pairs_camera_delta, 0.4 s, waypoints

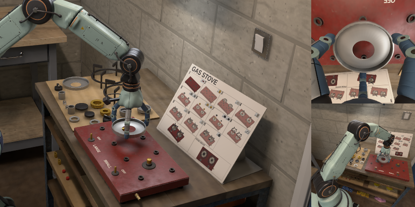R -95 80 1732, -7 89 46, 8 -45 89, 117, tips 0 -67 147, 58 34 147, -57 33 147. Base. Camera 988, 7 -89 -46

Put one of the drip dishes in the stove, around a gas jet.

position x=+48 y=+46 z=-76 rotation rx=-0.4 ry=+1.6 rz=+0.7 grip=-15 thumb thumb_x=+0 thumb_y=+13 thumb_z=+1 index index_x=-19 index_y=-10 index_z=+1 middle middle_x=+20 middle_y=-9 middle_z=+0 | base forward=+0 left=+0 turn_left=+0.0
